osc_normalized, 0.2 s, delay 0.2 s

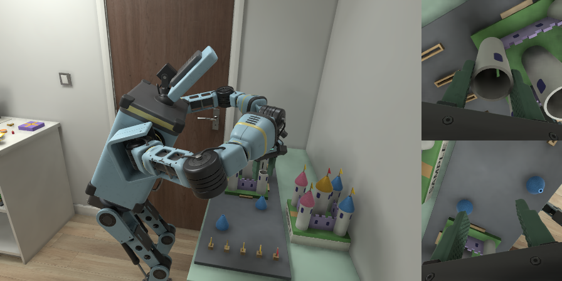R 476 -285 1113, 0 0 -100, -86 -51 0, 57. L 564 61 1016, 1 0 -100, -76 -65 -1, 42. Base. Camera 258 -1063 1570, 4 92 -40, 100 -2 5

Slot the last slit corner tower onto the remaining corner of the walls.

[0.000, 0.000, 0.000, 0.000, 0.000, 0.000, -0.05, 0.001, 0.001, -0.027, 0.000, 0.000, 0.000, 0.29, 0.000, 0.000, 0.000]
